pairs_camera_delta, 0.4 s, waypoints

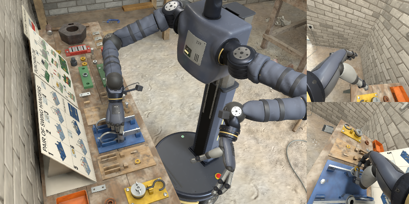R -142 126 1247, -3 72 69, 9 69 -72, 7, tips 18 31 107, 18 61 108, 6 44 65, -10 42 58, -22 42 52. L 158 230 894, -75 64 18, -49 -71 50, 96, tips 15 12 123, 21 -106 124, 4 -106 125, -13 -107 122, -28 -104 102. Base. Camera 1025, 3 -72 -69

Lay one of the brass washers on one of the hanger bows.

R: position x=-2 y=+0 z=+3 rotation rx=+0.2 ry=+0.0 rz=+0.0 grip=-7 thumb thumb_x=+0 thumb_y=+3 thumb_z=-2 index index_x=+1 index_y=-4 index_z=-2 middle middle_x=+0 middle_y=+0 middle_z=+0 ring ring_x=+0 ring_y=+0 ring_z=+0 little little_x=+1 little_y=-1 little_z=+1 | L: position x=+0 y=+0 z=+0 | base forward=+0 left=+0 turn_left=+0.0
